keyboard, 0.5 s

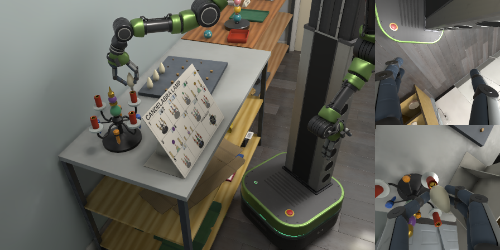R -308 771 1297, 24 97 3, 97 -24 9, 26, tips 0 -21 145, 12 22 146, -12 21 146. L 589 1073 1144, 33 92 21, 78 -39 49, 126, tips 0 75 145, 12 -74 147, -12 -74 147. Base. Camera 1810, -5 62 78, 100 7 0

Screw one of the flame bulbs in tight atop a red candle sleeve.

R> a1 f15 x14
